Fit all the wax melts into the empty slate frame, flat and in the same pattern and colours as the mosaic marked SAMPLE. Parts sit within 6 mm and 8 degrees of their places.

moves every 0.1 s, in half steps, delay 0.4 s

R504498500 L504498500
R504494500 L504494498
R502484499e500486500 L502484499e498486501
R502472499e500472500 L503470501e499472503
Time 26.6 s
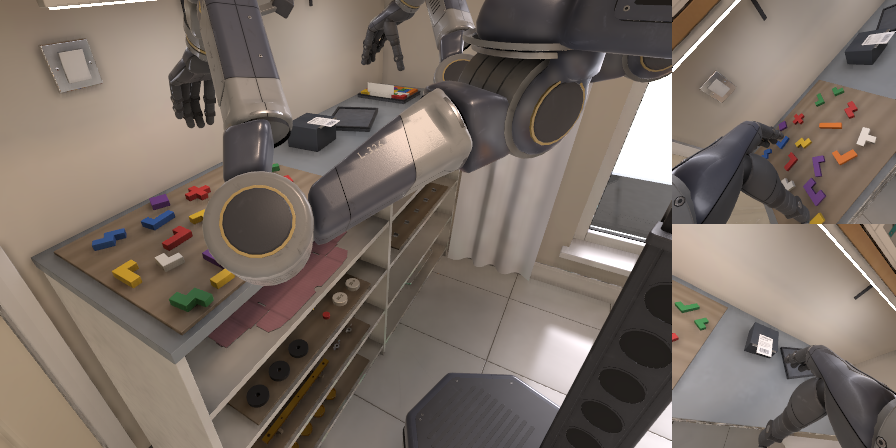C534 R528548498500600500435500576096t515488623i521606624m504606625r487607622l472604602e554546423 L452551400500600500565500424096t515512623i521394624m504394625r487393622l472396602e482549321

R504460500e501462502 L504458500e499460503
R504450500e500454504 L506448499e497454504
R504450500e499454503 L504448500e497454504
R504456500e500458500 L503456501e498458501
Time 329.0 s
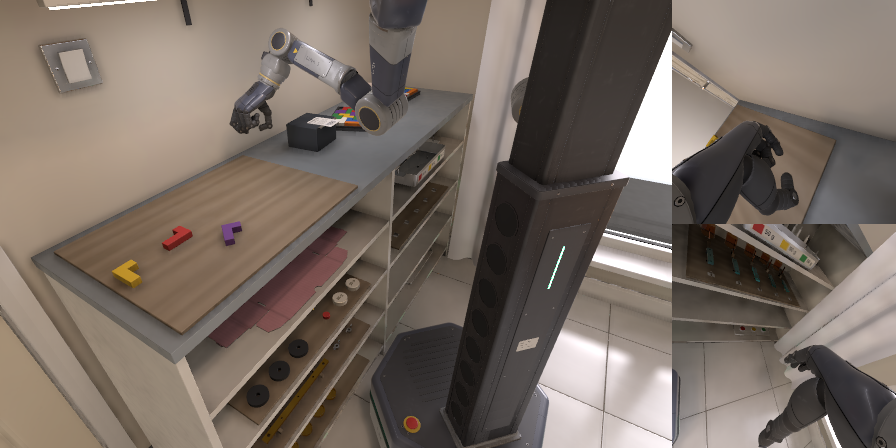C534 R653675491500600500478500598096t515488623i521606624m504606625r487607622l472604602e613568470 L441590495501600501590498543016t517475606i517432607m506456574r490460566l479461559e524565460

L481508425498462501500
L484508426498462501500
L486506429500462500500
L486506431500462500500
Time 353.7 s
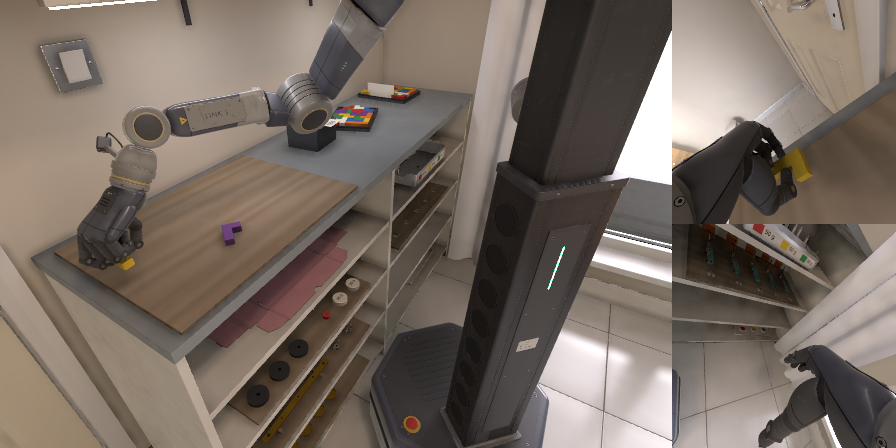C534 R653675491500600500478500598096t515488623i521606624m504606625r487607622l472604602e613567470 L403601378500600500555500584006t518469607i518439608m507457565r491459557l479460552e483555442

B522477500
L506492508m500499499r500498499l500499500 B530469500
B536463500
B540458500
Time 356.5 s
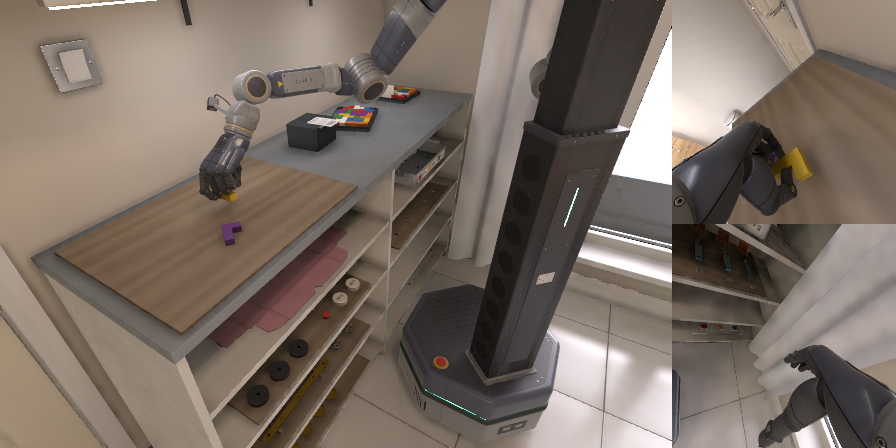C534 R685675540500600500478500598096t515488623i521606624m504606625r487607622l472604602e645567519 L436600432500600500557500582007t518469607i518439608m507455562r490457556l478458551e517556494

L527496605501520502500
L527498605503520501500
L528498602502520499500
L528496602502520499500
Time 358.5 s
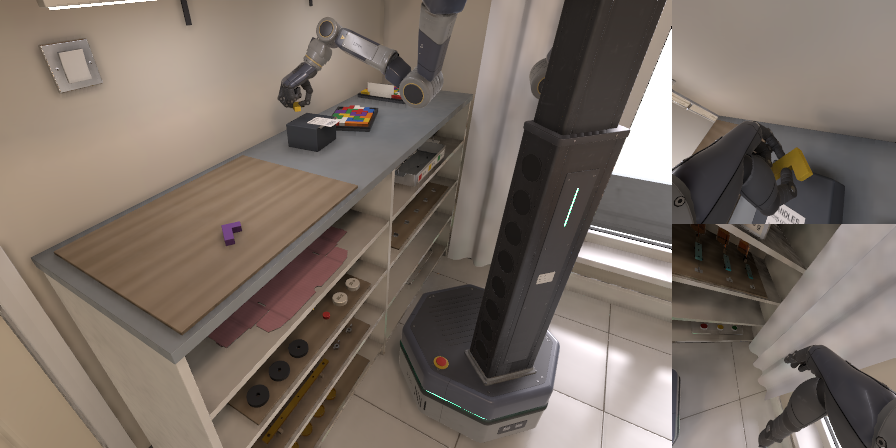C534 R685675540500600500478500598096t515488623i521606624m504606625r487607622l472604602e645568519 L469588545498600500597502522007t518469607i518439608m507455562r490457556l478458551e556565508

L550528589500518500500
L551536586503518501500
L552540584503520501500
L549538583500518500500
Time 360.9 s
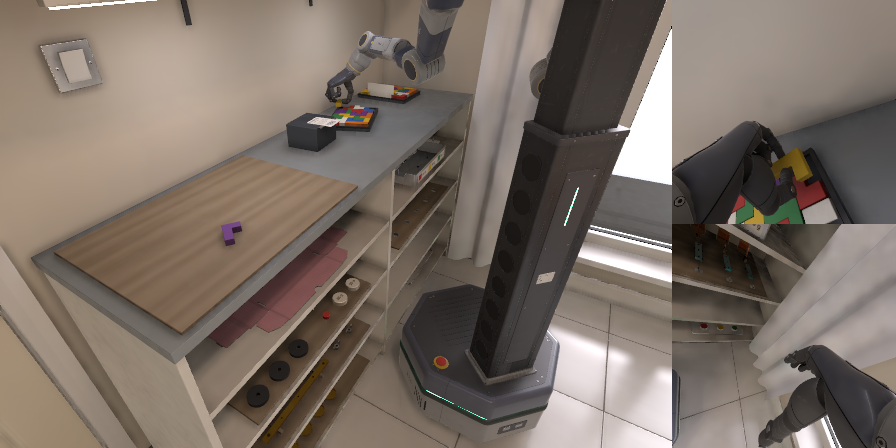C534 R686675540500600500478500598096t515488623i521606624m504606625r487607622l472604602e645568519 L501604605498600501598502479007t518469607i518439608m507455562r490457556l478458551e559555525

L504506503
hold
L501502497
L501506497
L499508498
L498506496
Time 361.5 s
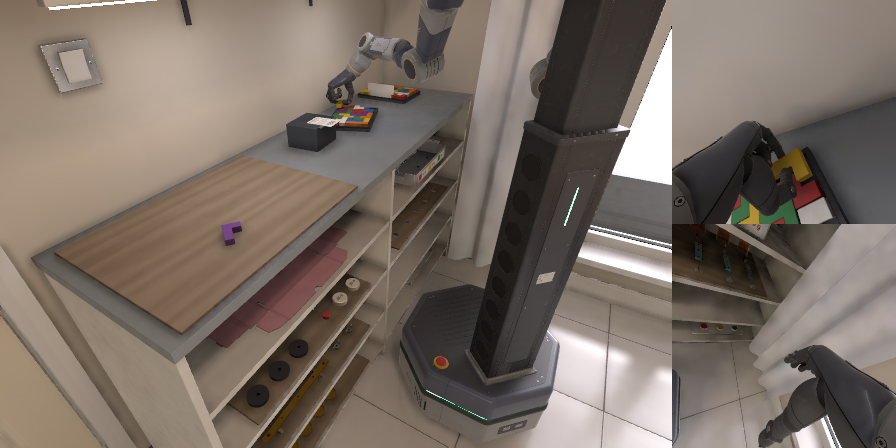C534 R686675540500600500478500598096t515488623i521606624m504606625r487607622l472604602e645568519 L502605606499600502598501478007t518469607i518439608m507455562r490457556l478458551e559555526

L500504496
L502504495
L505502496
L505502496
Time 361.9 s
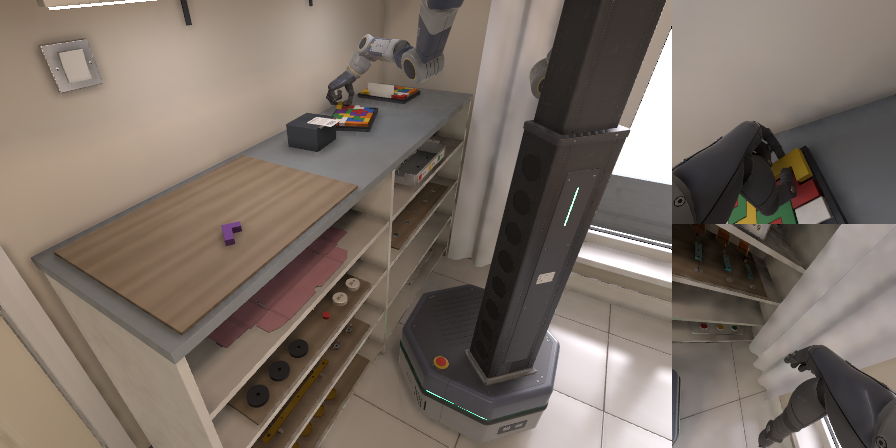C534 R686675540500600500478500598096t515488623i521606624m504606625r487607622l472604602e645568519 L502607606499600501598501478007t518469607i518439608m507455562r490457556l478458551e559555526

hold
hold
hold
hold
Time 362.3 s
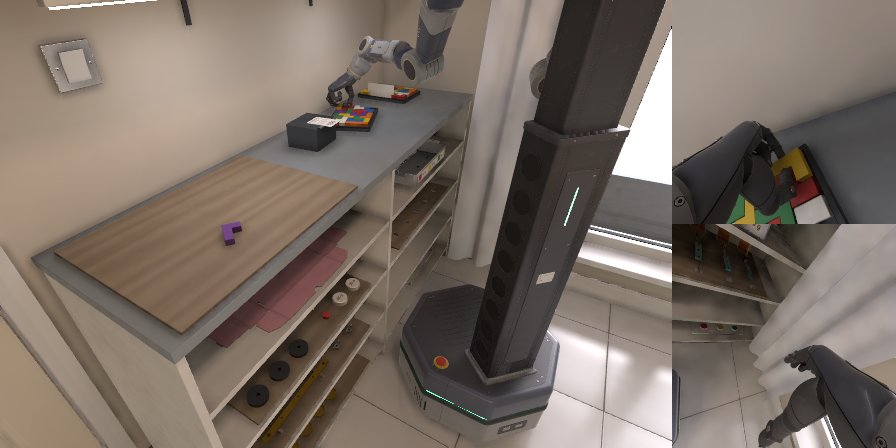C534 R685675540500600500478500598096t515488623i521606624m504606625r487607622l472604602e645568519 L502608605499600501598501478007t518469607i518439608m507455562r490457556l478458551e559555525

hold
Lt500497499i501505497
Lt500501500i500501500
Lt500502500i500499500
Lt500503501i500497500
Lt500504501i500496499
Lt499506500i499493499m500501503r500501502l500501501
Lt499506500i499495500m500502507r500504504l501502505
Lt499505500m500502507r500501505l500501503
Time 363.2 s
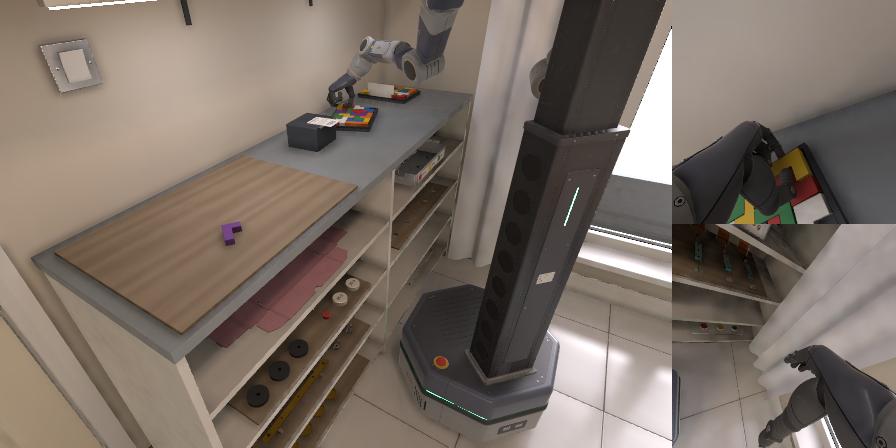C534 R686675540500600500478500598096t515488623i521606624m504606625r487607622l472604602e645568519 L502608605499600502598501478008t518470607i518438609m507455562r490457556l478458551e559555525

Lm500501507r500501503l501501505
Lt500501500i500501500m500500505r500499504l501501504
hold
Lm500499502r500499503l501501502
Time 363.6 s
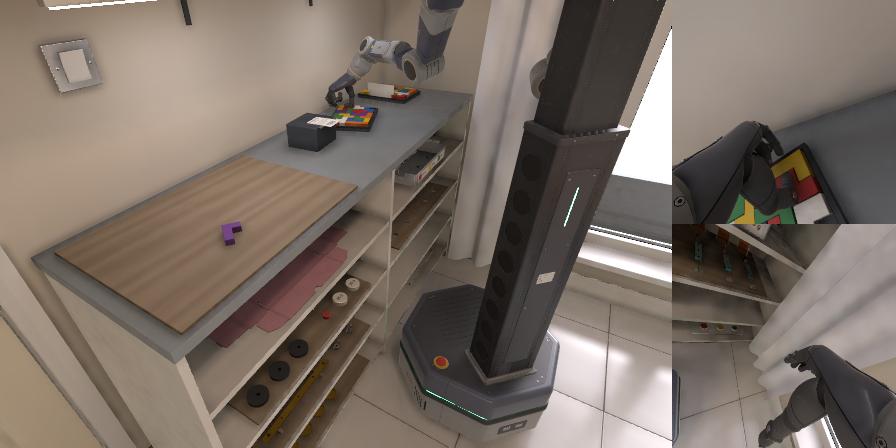C534 R686675540500600500478500598096t515488623i521606624m504606625r487607622l472604602e645568519 L503608605499600502598501478017t517475607i517432608m507456565r490458558l478459553e559555525

Lr500500502l500500502
L498490496t500501500i500498500l500500501
L497476493r500501501
L491468478t500499500r500501501
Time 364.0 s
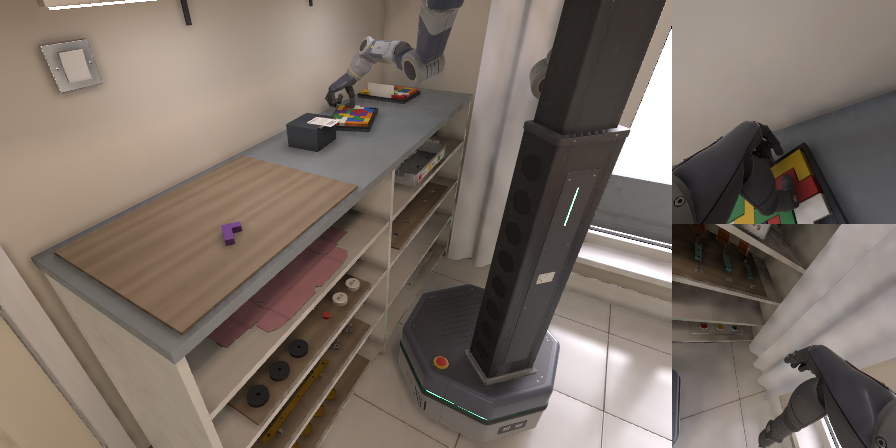C534 R686675540500600500478500598096t515488623i521606624m504606625r487607622l472604602e645568519 L503608605499600502598501478018t517477606i517432608m507457573r490459563l479461558e559555525

L481468451500496500500
L469470426500494500500t500498500
L462468412500492500500
L459464407500492500500
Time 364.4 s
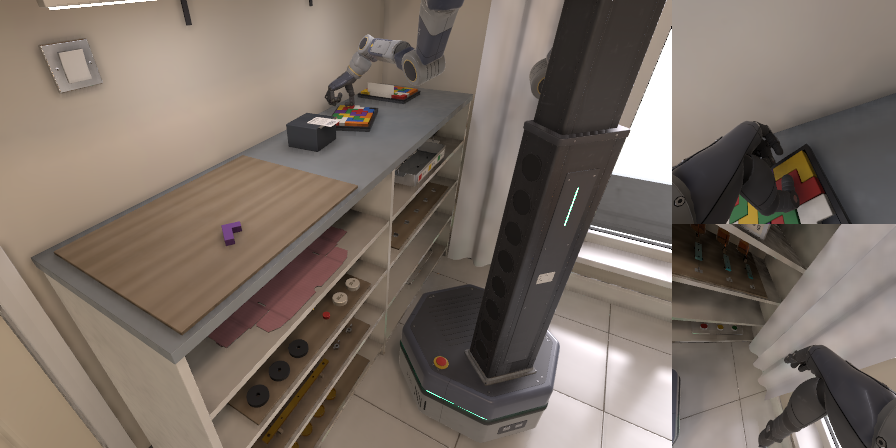C534 R685675541500600500478500598096t515488623i521606624m504606625r487607622l472604602e645568519 L502606605499600502598501478019t517478606i517431608m507456574r490459565l478461559e560556525

L460460408500492500500
L460458408499492498500
L460462408499492498500e501512475
L458470405498492501500
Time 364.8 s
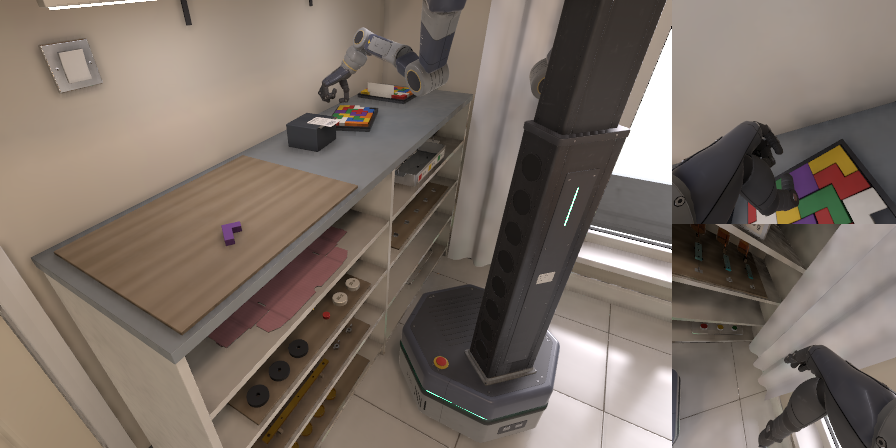C534 R686675540500600500478500598096t515488623i521606624m504606625r487607622l472604602e645568519 L496599590499600502598501482018t517476606i517430608m507456574r490460566l479461559e561562516

L462480403498492501500
L460490399500490500500
L460496399500490500500
L460498399499492498500
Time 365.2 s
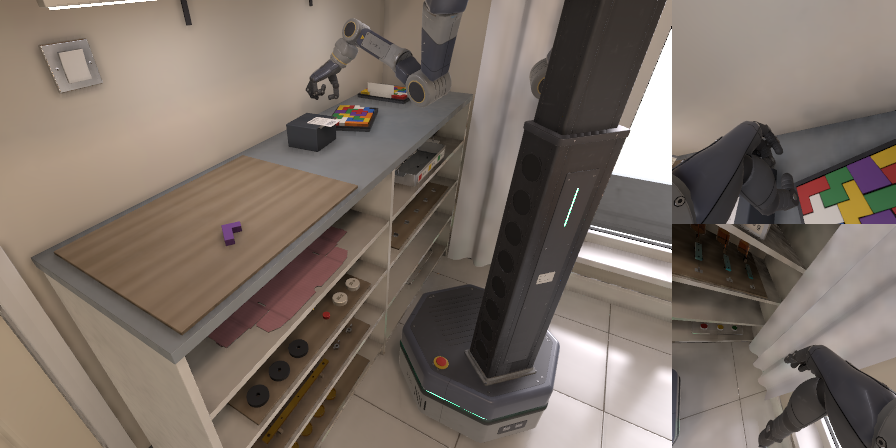C534 R685675540500600500478500598096t515488623i521606624m504606625r487607622l472604602e645568519 L487590570499600502599501488018t517476606i517430608m507456574r490460566l479461559e561566508

L462500399499492498500
L464500399500492500500
L464498399498492501500
L465502397498490501500
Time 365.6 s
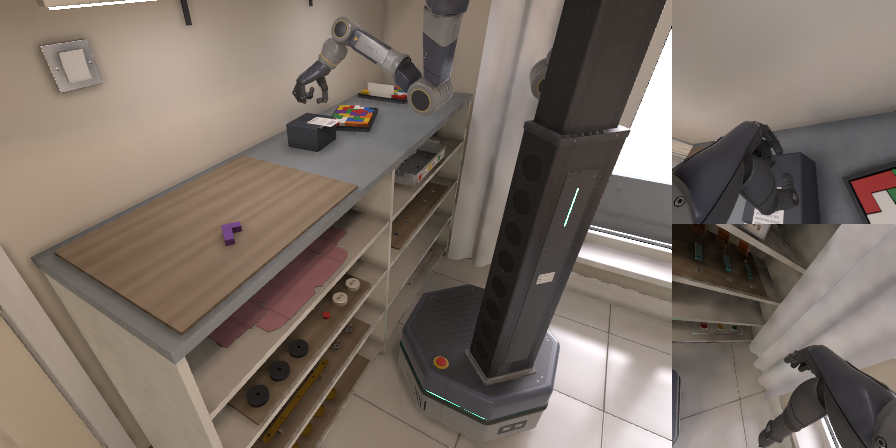C534 R685675540500600500478500598096t515488623i521606624m504606625r487607622l472604602e645568519 L478587548499600502600501495018t517476606i517430608m507456574r490460566l479461559e560569499

L466508399500490500500
L469518399500492500500
L470530401500492500500
L472536402500492500500
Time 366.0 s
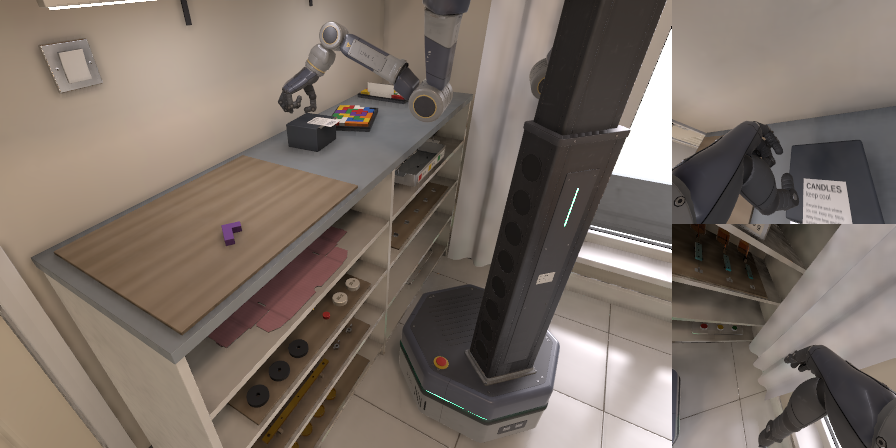C534 R685675540500600500478500598096t515488623i521606624m504606625r487607622l472604602e645568519 L470587525500600501600500501018t517476606i517430608m507456574r490460566l479461559e559571493

L473536404498492501500
L474530401498492501500
L473520400501492502500
L474512397501490502500
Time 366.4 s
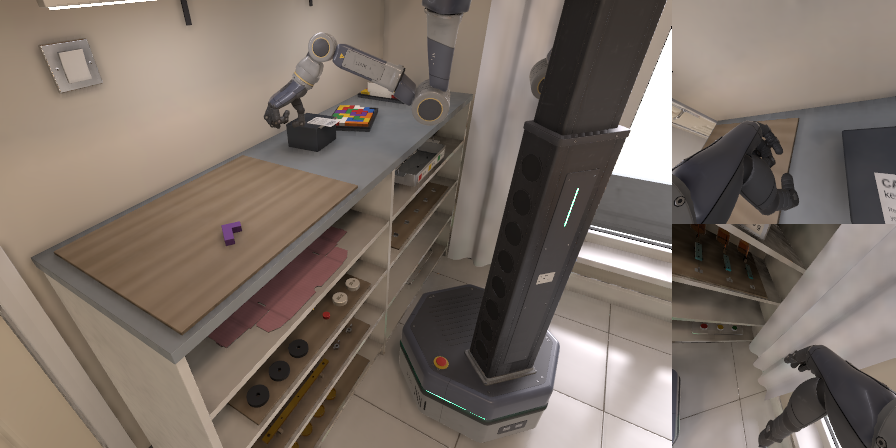C534 R685675540500600500478500598096t515488623i521606624m504606625r487607622l472604602e645568519 L462592503500600501600500508018t517476606i517430608m507456574r490460566l479461559e559571489

L473504395500490500500
L475500394498492501500
L477498393498492501500
L478500395500490500500
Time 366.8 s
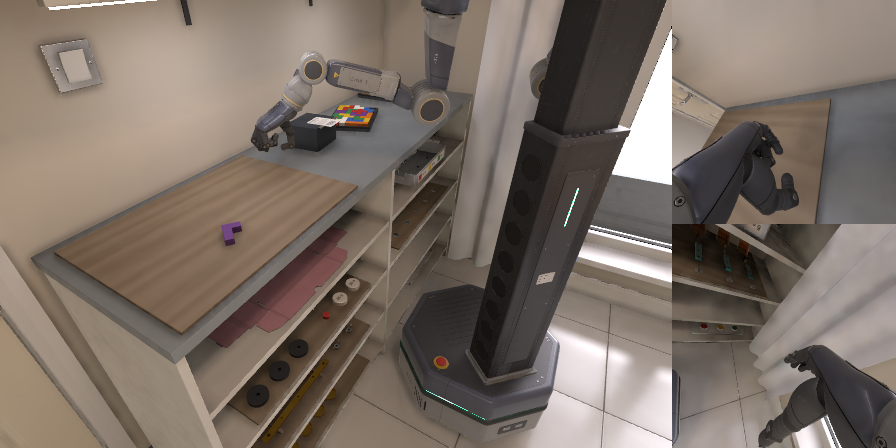C534 R685675540500600500478500598096t515488623i521606624m504606625r487607622l472604602e645568519 L456598481500600501599500514018t517476606i517430608m507456574r490460566l479461559e556571490

L478500395500490500500
L480500394498492501500
L480502394498492501500
L480506394498490501500
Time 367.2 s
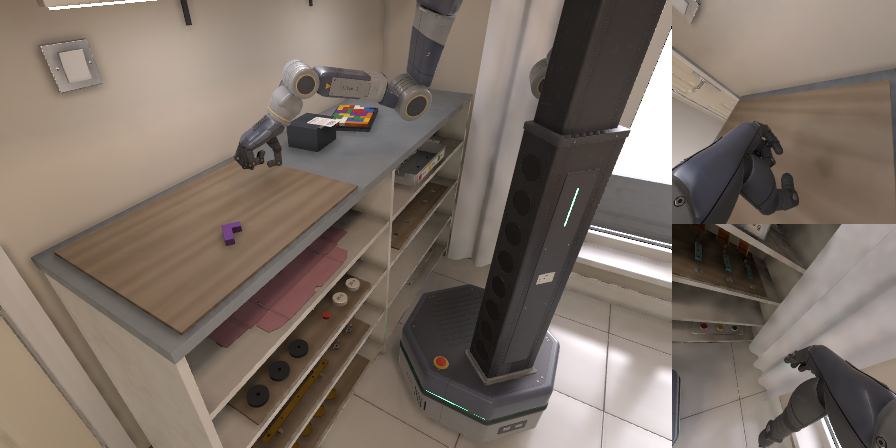C534 R685675541500600500478500598096t515488623i521606624m504606625r487607622l472604602e645568519 L451599458500600501598500520018t517476606i517430608m507456574r490460566l479461559e543568494

L482508395498492501500
L484512403498492501500e446468453
L486516420498492501500e457470457
L489518441
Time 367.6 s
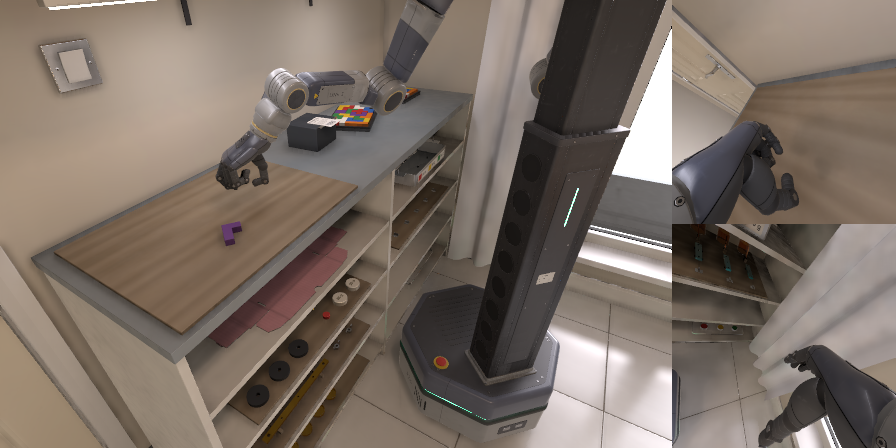C534 R685675540500600500478500598096t515488623i521606624m504606625r487607622l472604602e645568519 L446600434500600501596499527018t517476606i517430608m507456574r490460566l479461559e526563490

L494514461498496501500
L498508479
L501502493
hold
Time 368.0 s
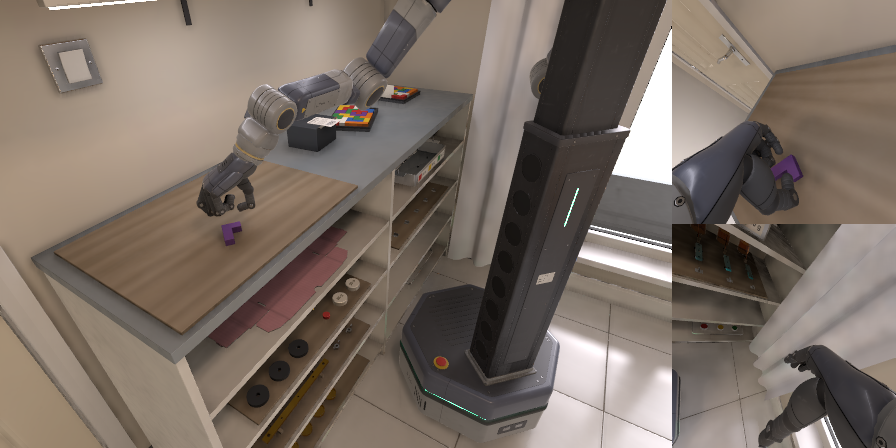C534 R685675540500600500478500598096t515488623i521606624m504606625r487607622l472604602e646567519 L442603413501600501594499533018t517476606i517430608m507456574r490460566l479461559e514555479

hold
hold
hold
L503498501
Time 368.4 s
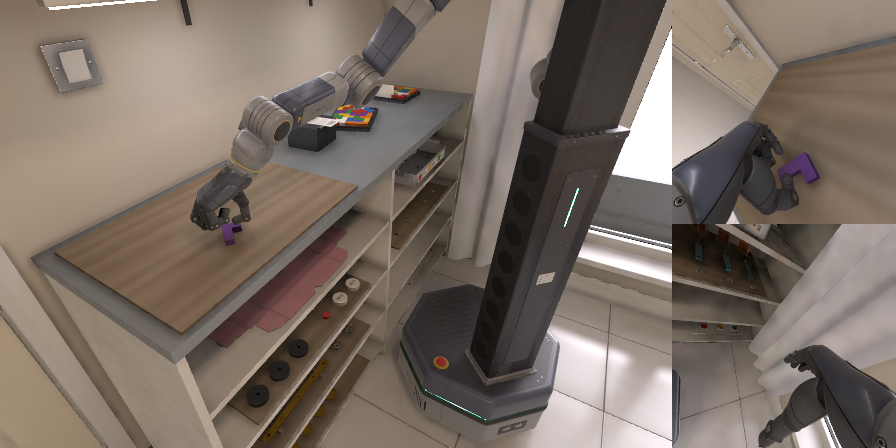C534 R685675540500600500478500598096t515488623i521606624m504606625r487607622l472604602e646567519 L441605407500600500594500534018t517476606i517430608m507456574r490460566l479461559e512554475

L504498503
hold
hold
hold
hold
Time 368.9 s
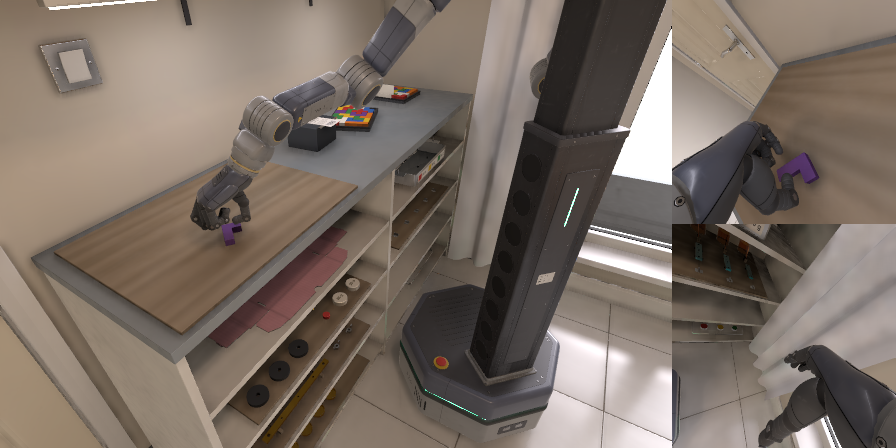C534 R685675540500600500478500598096t515488623i521606624m504606625r487607622l472604602e646567519 L441605407500600500594500534018t517476606i517430608m507456574r490460566l479461559e512554475

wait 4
L503498496
hold
L502498499
hold
hold
L502510499
L502520499
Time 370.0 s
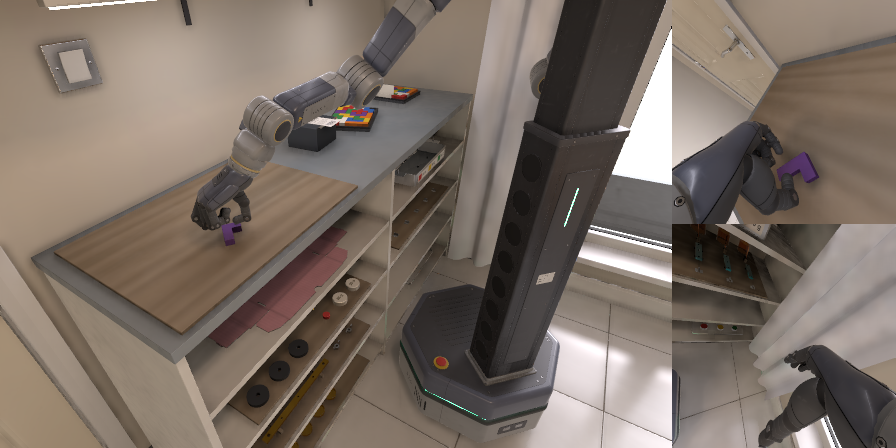C534 R685675540500600500478500598096t515488623i521606624m504606625r487607622l472604602e646567519 L441605407500600500594500534018t517476606i517430608m507456574r490460566l479461559e512554475

L503524501
L502520499
L502514499
L504506498
hold
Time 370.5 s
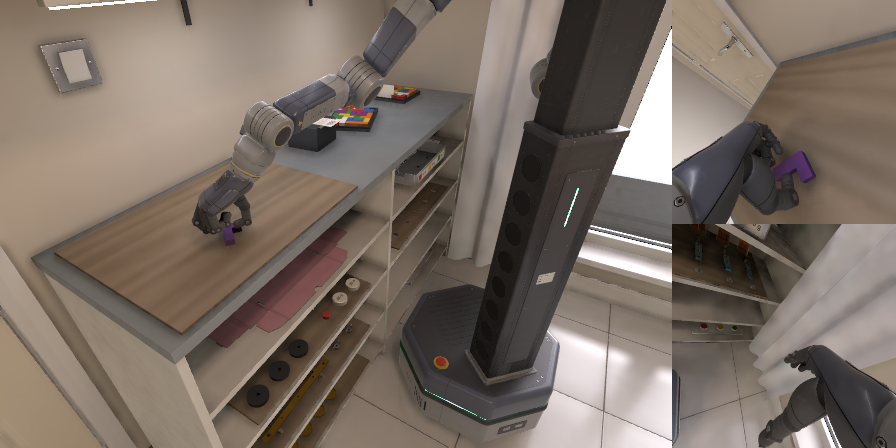C534 R685675540500600500478500598096t515488623i521606624m504606625r487607622l472604602e646567519 L441608407500600500594500534018t517476606i517430608m507456574r490460566l479461559e512554475

hold
L502498499
hold
Lt501497500i501505500
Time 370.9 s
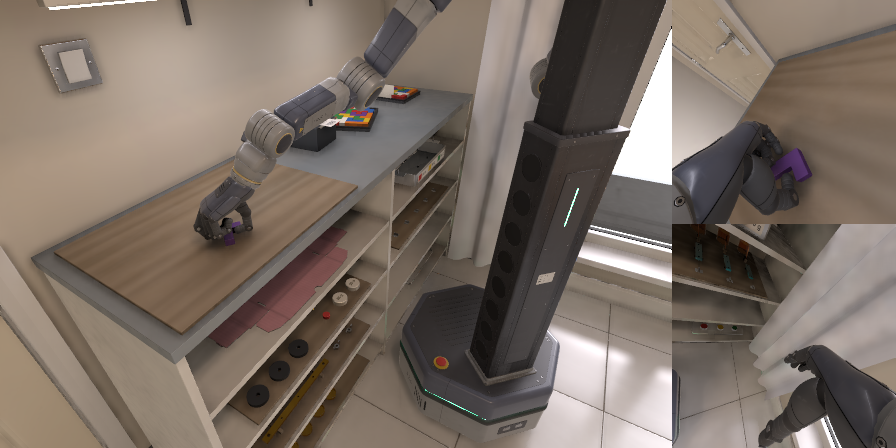C534 R685675540500600500478500598096t515488623i521606624m504606625r487607622l472604602e646567519 L441611407500600500594500534018t517476606i517430608m507456574r490460566l479461559e513555474

Lt501496500
Li501505500
Lt500497500i500505500
Li500505500
Lt500498500i500505500
Lt500497500
Lt500499499i500502498
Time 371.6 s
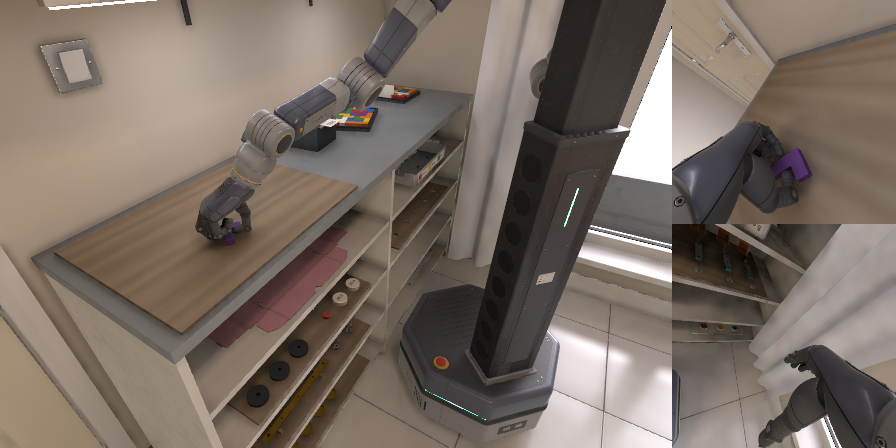C534 R685675540500600500478500598096t515488623i521606624m504606625r487607622l472604602e646567519 L441611407500600500594500534012t518472606i518435608m507456574r490460566l479461559e513555474

Lt500496498i501505497m500500497r500500498l500500498
Lt501494496i502507495r500500497l501500497
L502496499t501494497m500500497
L502484499t501493497i502509496m500500497r500500497l501499497
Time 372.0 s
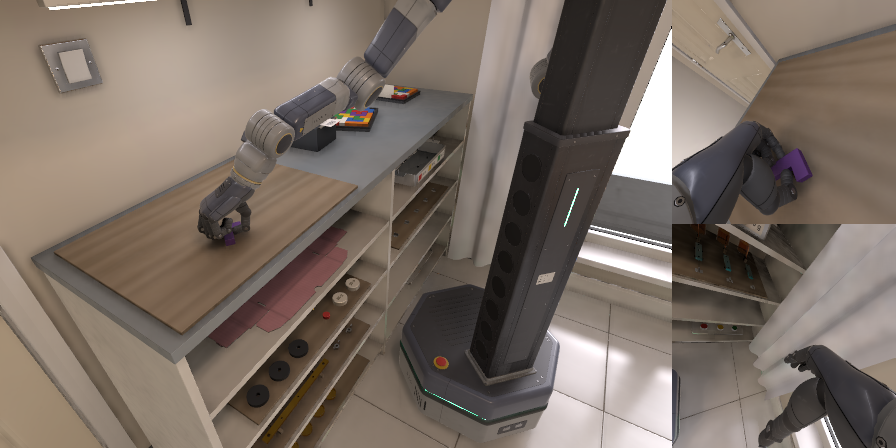C534 R685675540500600500478500598096t515488623i521606624m504606625r487607622l472604602e646567519 L441611407500600500594500534008t517470607i518439609m507456574r490460566l479461559e513555474

L502472499m500500497r500500497
L502466499m500500497l500500498
L503468501m500500497r500500497l500500498
L502480499
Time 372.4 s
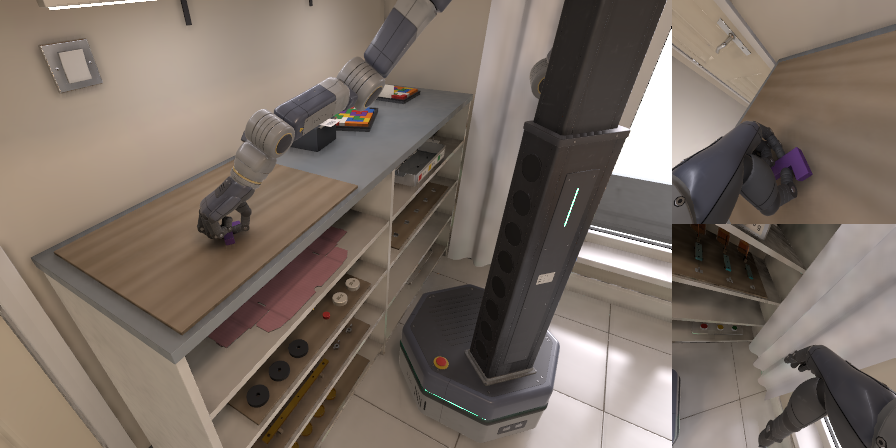C534 R685675540500600500478500598096t515488623i521606624m504606625r487607622l472604602e646567519 L441611407500600500594500534007t518469606i519439608m507456571r490460563l479461557e513555474

Lm500500497r500499497l500499498
L502498499
hold
L504498503m500499498r500499499l500499499
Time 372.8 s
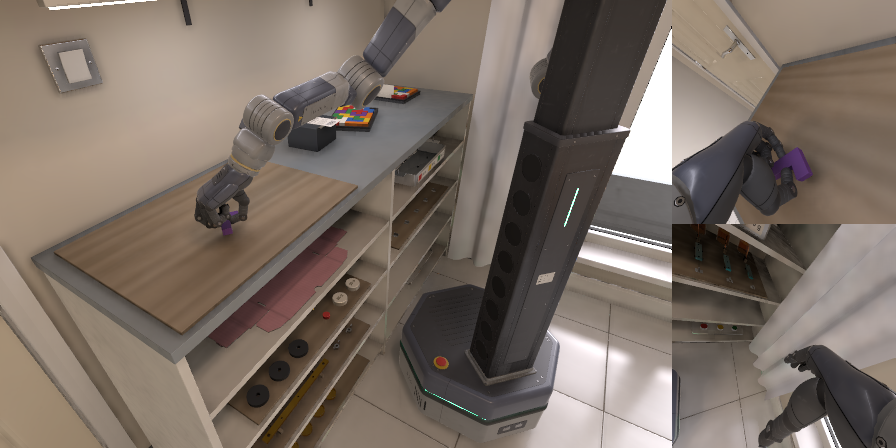C534 R685675540500600500478500598096t515488623i521606624m504606625r487607622l472604602e646567519 L441605407500600500594500534006t518469606i519439608m507456567r490460560l479460554e512554475

L509492514500504500500
L514486529500510500500
L523482551501516502500r499499499l500499499
L530482570502522499500
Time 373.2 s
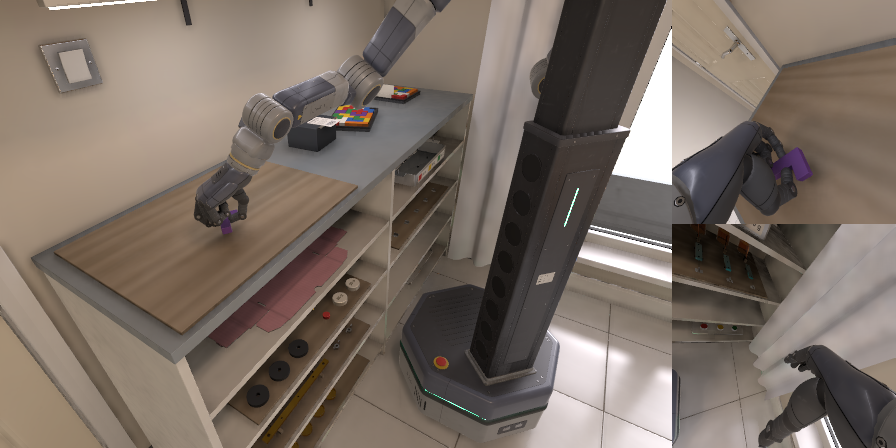C534 R685675540500600500478500598096t515488623i521606624m504606625r487607622l472604602e646567519 L441604408500600500594500534006t518469607i519439608m507456564r490459557l478459552e512554475

L538484586502526499500
L540488596500530500500
L542494600500532500500e567532537
L543496602502532499500
